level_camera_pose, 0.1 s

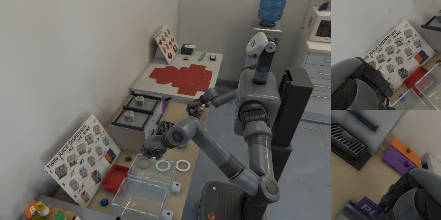R 197 1058 1398, -6 100 2, -94 -7 32, 2, tips 17 36 124, 24 55 125, 6 55 125, -13 40 66. L -41 738 694, -8 100 3, 91 9 -41, 17, tips 17 -30 123, 25 -64 124, 6 -63 125, -13 -40 66. Base. Camera 1115, 0 59 81, 100 -1 0
R549765599494600502406493532002t500500500i500500500m500500500r500500500 L490685424492600503591509459017t500500500i500500500m500500500r500500500 B500500500

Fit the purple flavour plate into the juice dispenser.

R549765599494600502406493532000t501508497i500497498m500498498r500500498 Li500499500m500501500
